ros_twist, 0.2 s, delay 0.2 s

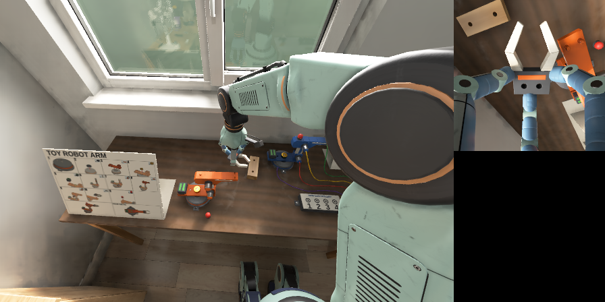R 435 216 227, 3 -1 -100, -55 83 -2, 36, tips 0 -28 147, 27 18 147, -15 9 145. Base. Camera 52 215 724, 63 4 -78, 6 -100 0

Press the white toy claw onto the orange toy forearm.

twist: {linear: {x: -0.091, y: 0.006, z: 0.036}, angular: {x: -0.05, y: 0.02, z: 0.71}}
gripper: {position: 0.021}
thumb: {thumb_x: 0.000, thumb_y: 0.000, thumb_z: 0.000}
index: {index_x: 0.000, index_y: -0.005, index_z: 0.000}
middle: {middle_x: -0.007, middle_y: 0.001, middle_z: 0.007}
cmd_vel: {linear: {x: 0.000, y: 0.000}, angular: {z: 0.00}}
